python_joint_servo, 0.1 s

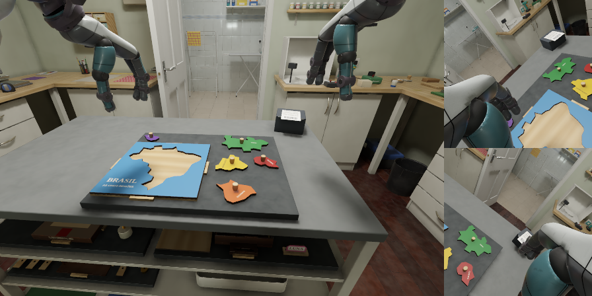R joints 137 56 -65 109 -103 97 -131, 724 -261 279, 0 0 -100, 100 0 0, 119, tips 21 -14 152, 30 130 154, 6 130 155. L joints 130 52 -63 103 83 -86 25, 762 204 243, -1 1 -100, -90 44 1, 75, tips 22 -10 153, 30 -106 155, 6 -105 154. Torso joints 283. Camera 267 -4 378, 87 -4 -49, -4 -100 0
right.servo_j([2.384, 0.983, -1.143, 1.908, -1.796, 1.686, -2.285])
right.gripper.move(0.119)
right.move_thumb(0.021, -0.014, 0.152)
right.move_index(0.030, 0.130, 0.154)
right.move_middle(0.006, 0.130, 0.155)
left.servo_j([2.266, 0.899, -1.094, 1.800, 1.456, -1.503, 0.433])
left.gripper.move(0.075)
left.move_thumb(0.022, -0.010, 0.153)
left.move_index(0.030, -0.106, 0.155)
left.move_middle(0.006, -0.105, 0.154)
torso.move(0.283)

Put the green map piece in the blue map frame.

right.servo_j([2.383, 0.983, -1.142, 1.908, -1.796, 1.685, -2.284])
left.servo_j([2.211, 0.815, -1.083, 1.733, 1.493, -1.433, 0.254])
left.gripper.move(0.056)
left.move_thumb(0.022, -0.021, 0.153)
left.move_index(0.030, -0.095, 0.155)
left.move_middle(0.006, -0.094, 0.154)
